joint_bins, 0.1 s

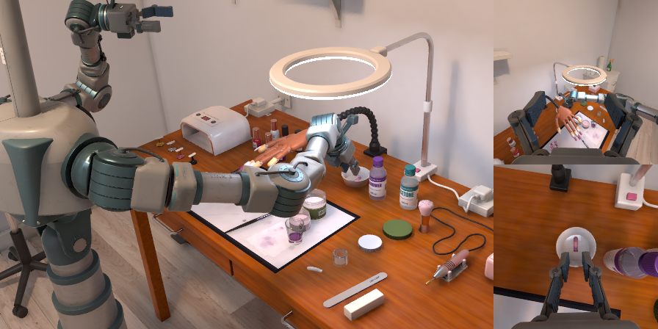R joints 71 35 -66 64 -126 60 25, 738 -289 66, 54 3 -84, 7 -100 1, 22. L joints 79 23 -23 133 -117 77 32, 410 5 553, 54 -84 -7, -84 -54 -4, 96. Torso joints 287. Base. Camera -427 -1076 915, 60 62 -50, 67 -73 -10

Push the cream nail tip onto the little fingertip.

127 139 129 148 132 137 132 59 128 128 128 128 128 128 128 255 128 128 128 128
